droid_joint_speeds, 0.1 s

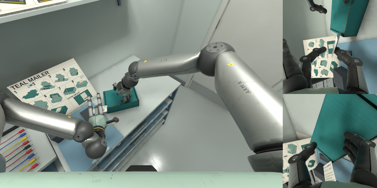R joints 92 2 -116 81 -38 -8 -64, 596 144 963, 30 39 -87, -52 -70 -49, 71, tips 0 -44 145, 23 44 147, 0 45 147, -23 44 147. L joints 73 46 -125 138 -33 -113 156, 440 230 1012, 89 26 -38, -36 -10 -93, 19, tips 0 19 145, 23 -103 129, 0 -17 147, -23 -101 131. Torso joints 841. Base. Head 0 52. Camera 130 1 1561, 61 0 -79, 0 -100 0

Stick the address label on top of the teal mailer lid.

[0.13, 0.22, 0.01, -0.03, 0.15, 0.42, -0.45, 0.40, 0.000, 0.000, 0.000, 0.000, 0.000, 0.000, 0.000, 0.000, 0.000, 0.000, 0.000, 0.000, 0.00, 0.11, 0.34, 0.08, 0.30, 0.17, -0.43, 0.85, 0.000, 0.000, 0.000, 0.000, 0.000, 0.000, 0.000, 0.000, 0.000, 0.000, 0.000, 0.000, -0.001, 0.000, 0.000, 0.00, 0.00, 0.00]
